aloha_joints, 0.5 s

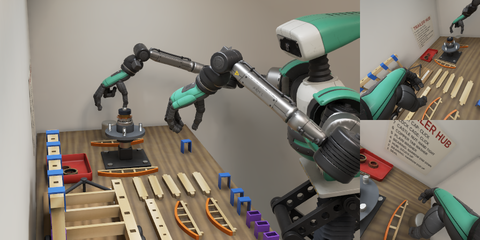R joints 97 36 -64 57 66 -71 14, 729 -274 999, 1 1 -100, 100 8 1, 73, tips 15 3 124, 23 91 125, 6 91 125, -10 41 66, -22 39 60. L joints 114 79 -70 112 104 -80 27, 469 263 1116, -7 -25 -97, -97 25 0, 22, tips 15 -28 125, 21 -65 126, 4 -65 125, -13 -66 122, -27 -68 109. Torso joints 193. Base. Camera 497 1538 1541, -1 -95 -31, -100 0 2
[1.991, 1.377, -1.228, 1.952, 1.807, -1.389, 0.480, 0.23, 0.015, -0.028, 0.125, 0.021, -0.065, 0.126, 0.004, -0.065, 0.125, -0.013, -0.066, 0.122, -0.027, -0.068, 0.109, 1.692, 0.626, -1.124, 0.997, 1.154, -1.239, 0.238, 0.76, 0.015, 0.003, 0.124, 0.023, 0.091, 0.125, 0.006, 0.091, 0.125, -0.010, 0.041, 0.066, -0.022, 0.039, 0.060, 0.193, 0.000, 0.000, 0.000]

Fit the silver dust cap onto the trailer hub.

[1.990, 1.378, -1.229, 1.953, 1.807, -1.388, 0.479, 0.23, 0.015, -0.028, 0.124, 0.021, -0.066, 0.126, 0.004, -0.066, 0.125, -0.013, -0.066, 0.122, -0.027, -0.068, 0.109, 1.646, 0.591, -1.091, 0.770, 1.185, -1.128, 0.039, 0.76, 0.015, 0.003, 0.124, 0.023, 0.091, 0.125, 0.006, 0.090, 0.125, -0.010, 0.041, 0.066, -0.021, 0.039, 0.060, 0.193, 0.000, 0.000, 0.000]
